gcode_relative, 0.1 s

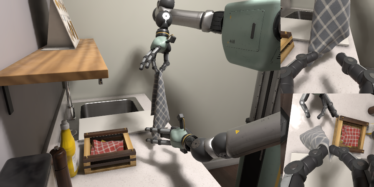R 478 -71 1265, 22 40 -89, 92 21 32, 0, tips 0 -7 146, 23 78 145, 0 9 148, -23 78 145. L 472 44 1029, 10 -97 -21, -99 -10 -1, 29, tips 0 24 145, 23 -99 132, 0 -23 146, -23 -99 132. Base. Camera 774 753 1465, -23 -91 -33, -97 25 -1

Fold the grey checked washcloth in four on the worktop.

T2 G91 G1 X0.0 Y0.0 Z0.0 A0.0 B0.0 C0.0 S33.4
